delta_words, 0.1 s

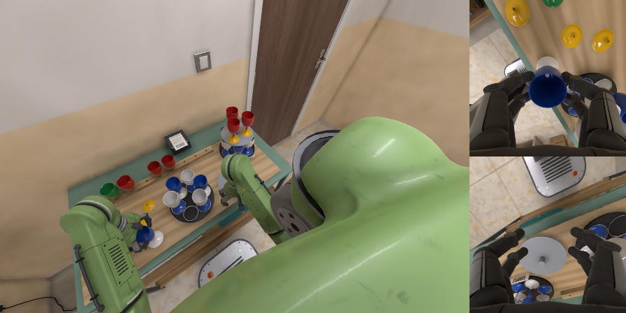R 11 652 244, 1 100 1, -97 1 -22, 73, tips 18 -44 146, 18 45 146, -18 44 146, -18 -44 147. L -330 630 96, 1 100 0, -13 0 99, 41, tips 19 28 145, 18 -29 145, -18 -29 146, -18 29 145. Base. Camera 1612, 1 82 58, 100 -1 0

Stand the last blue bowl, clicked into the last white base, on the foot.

R right 7 down 2 away 4 tipaway 0 open 1t500500500i500500500m500500500r500499500 L right 7 up 2 away 5 tipaway 0 close 15t500488497i500519495m500518495r500480495 B501458500
